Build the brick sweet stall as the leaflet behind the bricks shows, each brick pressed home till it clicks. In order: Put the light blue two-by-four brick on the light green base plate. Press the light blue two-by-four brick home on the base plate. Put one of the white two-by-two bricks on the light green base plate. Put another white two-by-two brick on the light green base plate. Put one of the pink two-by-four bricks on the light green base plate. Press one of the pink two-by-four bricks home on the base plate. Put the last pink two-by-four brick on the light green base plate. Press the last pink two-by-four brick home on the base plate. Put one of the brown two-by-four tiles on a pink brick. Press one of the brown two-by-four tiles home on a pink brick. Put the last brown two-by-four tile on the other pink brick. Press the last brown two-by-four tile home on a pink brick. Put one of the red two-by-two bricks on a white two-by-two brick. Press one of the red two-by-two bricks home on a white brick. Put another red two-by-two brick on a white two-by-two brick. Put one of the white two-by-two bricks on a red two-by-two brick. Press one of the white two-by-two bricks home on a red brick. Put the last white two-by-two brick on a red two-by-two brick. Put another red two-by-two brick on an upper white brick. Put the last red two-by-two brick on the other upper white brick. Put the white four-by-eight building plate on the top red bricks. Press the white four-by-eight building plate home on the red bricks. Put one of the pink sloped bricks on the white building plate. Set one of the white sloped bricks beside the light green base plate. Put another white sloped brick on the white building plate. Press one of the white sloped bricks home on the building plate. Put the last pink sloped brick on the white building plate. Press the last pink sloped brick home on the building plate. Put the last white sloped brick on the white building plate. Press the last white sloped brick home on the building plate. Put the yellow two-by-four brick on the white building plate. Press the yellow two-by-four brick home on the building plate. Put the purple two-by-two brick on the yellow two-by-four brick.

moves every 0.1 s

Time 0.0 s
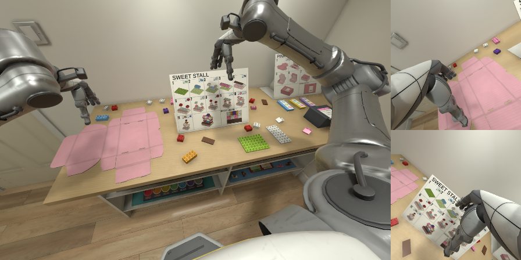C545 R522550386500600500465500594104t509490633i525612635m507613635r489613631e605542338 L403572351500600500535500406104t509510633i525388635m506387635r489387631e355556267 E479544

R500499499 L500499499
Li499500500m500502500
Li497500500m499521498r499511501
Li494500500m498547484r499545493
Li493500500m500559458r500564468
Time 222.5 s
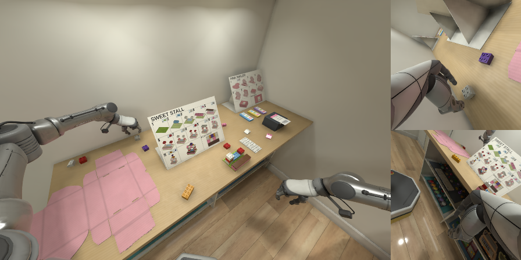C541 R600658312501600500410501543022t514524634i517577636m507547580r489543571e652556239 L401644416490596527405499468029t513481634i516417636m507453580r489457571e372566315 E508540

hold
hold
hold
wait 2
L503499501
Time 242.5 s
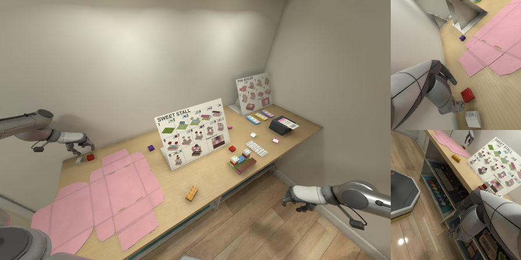C540 R602658310501600500411501545022t514524634i517577636m507547580r489543571e652556235 L341644378494600507418499443030t513481634i517417635m506453580r489457571e355553294 E509540

hold
hold
hold
L501504498501500500500
L501510498
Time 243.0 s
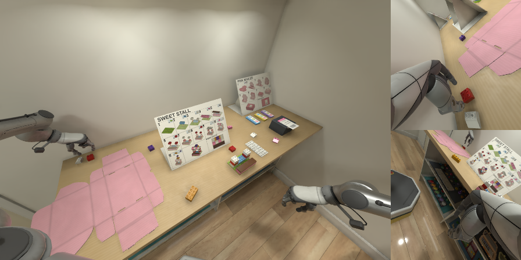C540 R602658310501600500411501545022t514524634i517577636m507547580r489543571e652556235 L342645378494600508418499443030t513481634i517417635m506453580r489457571e355553294 E509540

L502516498501500499500e501517500
L502518498e501521501
L500517497e501520500
L500513498
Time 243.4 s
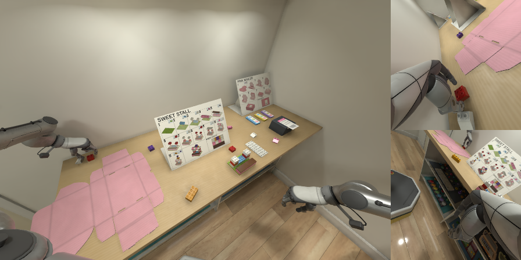C540 R602658310501600500411501545022t514524634i517577636m507547580r489543571e652556235 L342652378495600508418500443030t513481634i517417635m506453580r489457571e355560294 E509540

L501508499
L501503500
L500500499
L500499499
Lt500498500i500501500
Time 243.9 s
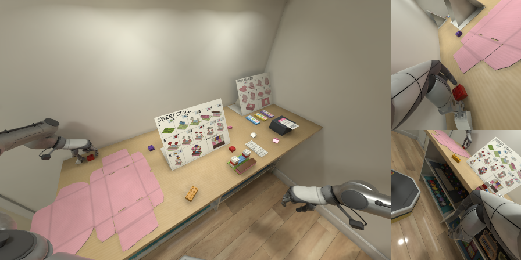C540 R602658310501600500411501545022t514524634i517577636m507547580r489543571e652556235 L342654378495600508418500443030t513481634i517417635m506453580r489457571e355562294 E509540

Lt501495500i500504500
hold
Li500504500
Lt501497500i500504500
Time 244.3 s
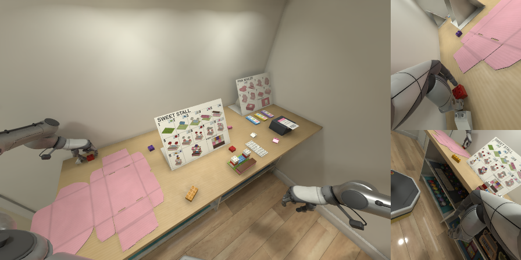C540 R602658310501600500411501545022t514524634i517577636m507547580r489543571e652556235 L342654378495600508418500443023t514477634i517421635m506453580r489457571e355563294 E509540

hold
Lt500497500i499504500
Lt500497500i499503500
Li499504500
Lt500497500i500504500
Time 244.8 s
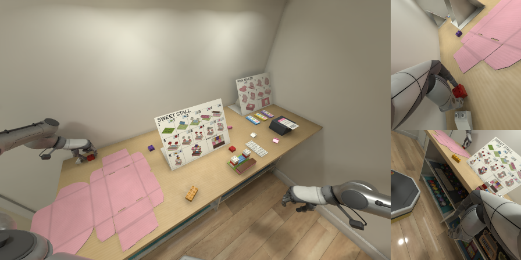C540 R602658310501600500411501545022t514524634i517577636m507547580r489543571e652556235 L342654378495600508418500443017t515473634i516426635m506453580r489457571e355562294 E509540

Lt500497500i500504500
Lt500497500i500505500
Lt500495499i501506499
Lt501484496i502517495m500500497r500499498
Lt502474491i504526490r500500497
